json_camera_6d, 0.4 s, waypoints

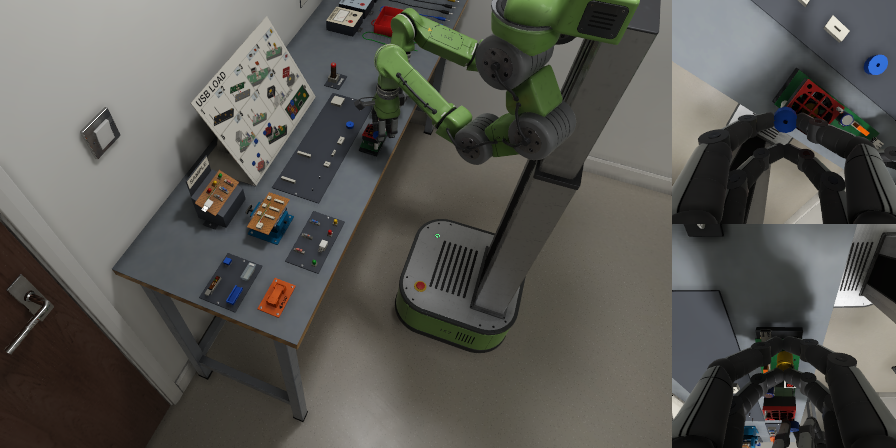R 167 -363 1603, -14 81 56, 93 31 -21, 0, tips 18 -7 146, 18 6 146, -18 6 145, -18 -8 145. L 140 -268 1502, 0 58 81, -19 -80 57, 17, tips 19 17 145, 18 -15 146, -18 -4 146, -18 5 146. Base. Camera 1997, -1 -58 -81
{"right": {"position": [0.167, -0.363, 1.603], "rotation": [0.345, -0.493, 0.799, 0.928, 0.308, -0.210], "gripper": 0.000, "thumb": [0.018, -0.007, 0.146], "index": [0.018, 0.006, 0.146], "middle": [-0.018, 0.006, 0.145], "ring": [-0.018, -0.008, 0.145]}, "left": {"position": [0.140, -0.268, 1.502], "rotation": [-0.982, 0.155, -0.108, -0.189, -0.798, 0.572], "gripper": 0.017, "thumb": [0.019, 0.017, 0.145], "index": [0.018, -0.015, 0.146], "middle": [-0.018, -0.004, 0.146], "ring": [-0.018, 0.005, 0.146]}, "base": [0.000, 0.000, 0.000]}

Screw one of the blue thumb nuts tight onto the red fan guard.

{"right": {"position": [0.168, -0.359, 1.609], "rotation": [0.349, -0.502, 0.791, 0.928, 0.305, -0.216], "gripper": 0.000, "thumb": [0.018, -0.004, 0.145], "index": [0.018, 0.003, 0.145], "middle": [-0.018, 0.002, 0.145], "ring": [-0.018, -0.005, 0.145]}, "left": {"position": [0.141, -0.266, 1.499], "rotation": [-0.999, 0.032, -0.021, -0.038, -0.813, 0.581], "gripper": 0.002, "thumb": [0.018, -0.010, 0.131], "index": [0.022, 0.025, 0.121], "middle": [-0.018, 0.034, 0.116], "ring": [-0.018, -0.034, 0.117]}, "base": [0.000, 0.000, 0.000]}
